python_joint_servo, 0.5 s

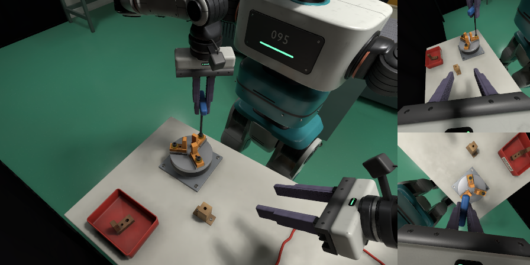R joints 99 26 -77 115 -75 102 -140, 342 -65 207, 0 0 -100, 79 -62 0, 17. L joints 72 80 -67 112 -53 66 -65, 412 217 189, 11 -72 -68, -99 -4 -11, 60. Torso joints 387. Base. Camera 668 251 634, -46 -46 -76, -72 69 2
right.servo_j([1.727, 0.448, -1.343, 2.014, -1.313, 1.774, -2.439])
right.gripper.move(0.017)
left.servo_j([1.251, 1.398, -1.170, 1.962, -0.929, 1.160, -1.132])
left.gripper.move(0.060)
torso.move(0.387)
base.move(0.000, 0.000, 0.000)

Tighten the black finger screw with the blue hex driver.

right.servo_j([1.809, 0.467, -1.432, 2.015, -1.271, 1.696, -1.445])
right.gripper.move(0.000)
left.servo_j([1.250, 1.398, -1.171, 1.962, -0.930, 1.158, -1.133])
